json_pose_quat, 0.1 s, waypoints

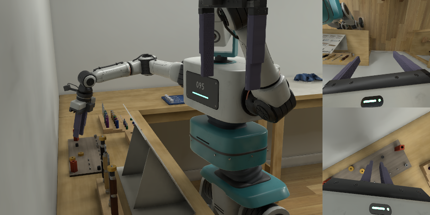R 440 -564 86, 17 -19 -97, -74 -67 0, 25. L 383 485 508, 0 0 -100, 0 100 0, 128. Base. Camera 770 1033 635, -41 -87 -27, -90 43 -2
{"right": {"position": [0.440, -0.564, 0.086], "rotation": [0.053, 0.906, -0.402, 0.119], "gripper": 0.025}, "left": {"position": [0.383, 0.485, 0.508], "rotation": [0.001, 0.001, 1.000, 0.001], "gripper": 0.128}, "base": [0.000, 0.000, 0.000]}

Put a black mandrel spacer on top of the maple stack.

{"right": {"position": [0.439, -0.599, 0.065], "rotation": [0.058, 0.897, -0.421, 0.124]}, "left": {"position": [0.384, 0.484, 0.508]}, "base": [0.000, 0.000, -0.001]}
